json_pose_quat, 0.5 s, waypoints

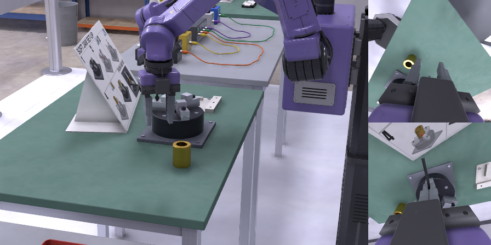R 536 67 145, 1 0 -100, -10 -99 0, 5. L 404 399 173, 0 0 -100, 86 51 0, 44. Base. Camera -28 1742 708, 25 -90 -36, -96 -27 1
{"right": {"position": [0.536, 0.067, 0.145], "rotation": [0.000, 0.999, -0.052, 0.006], "gripper": 0.005}, "left": {"position": [0.404, 0.399, 0.173], "rotation": [0.001, 0.494, 0.870, 0.002], "gripper": 0.044}, "base": [0.000, 0.000, 0.000]}

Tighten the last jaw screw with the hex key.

{"right": {"position": [0.536, 0.068, 0.143], "rotation": [0.001, 0.999, -0.052, 0.005], "gripper": 0.017}, "left": {"position": [0.405, 0.399, 0.173]}}
